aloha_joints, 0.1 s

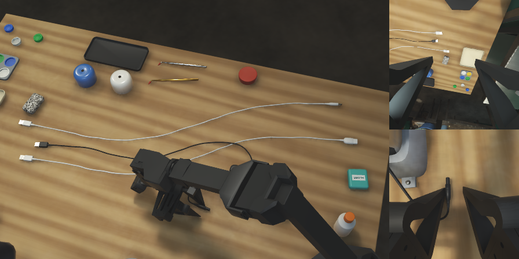R joints 71 38 81 -3 95 -8, 195 -113 12, -14 -54 -83, -98 19 4, 27. L joints -3 -18 91 4 110 -3, 300 467 321, -3 -8 -100, 2 100 -8, 66. Camera -160 -258 1083, 46 15 -87, 18 -98 -8
[-0.050, -0.322, 1.580, 0.078, 1.917, -0.048, 1.00, 1.233, 0.670, 1.406, -0.044, 1.661, -0.147, 0.41]

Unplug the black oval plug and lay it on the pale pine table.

[-0.050, -0.322, 1.580, 0.078, 1.917, -0.048, 1.00, 1.233, 0.670, 1.406, -0.050, 1.663, -0.147, 0.71]
